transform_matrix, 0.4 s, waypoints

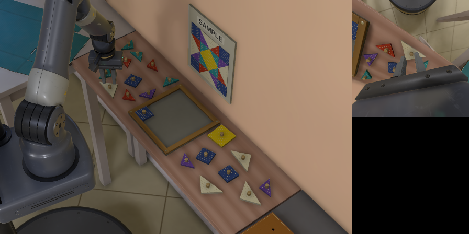R 352 309 51, 1 0 -100, -87 50 -1, 24. Base. Camera -40 -1082 1496, 28 59 -76, 90 -43 -1
matrix: -0.498 -0.867 0.007 0.352 -0.867 0.498 -0.001 0.309 -0.003 -0.006 -1.000 0.051; gripper: 0.024
base: 0.000 0.000 0.000

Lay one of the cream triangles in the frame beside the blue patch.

matrix: -0.471 -0.882 0.003 0.351 -0.882 0.471 0.006 0.313 -0.006 0.000 -1.000 0.049
